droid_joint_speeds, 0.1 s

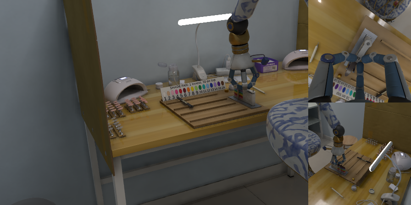R joints -19 31 -8 113 -5 38 -79, 472 59 67, 0 -13 -99, -10 99 -13, 12, tips 0 -16 134, 11 7 132, -10 7 132. Torso joints 473. Base. Camera -647 690 477, 92 -22 -33, -26 -96 -8

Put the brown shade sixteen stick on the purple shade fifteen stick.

[0.00, 0.03, 0.00, 0.00, 0.00, -0.02, 0.00, 0.94, 0.000, -0.010, 0.005, 0.011, 0.004, 0.007, -0.016, 0.009, 0.000, 0.000, 0.000, 0.000, 0.00]
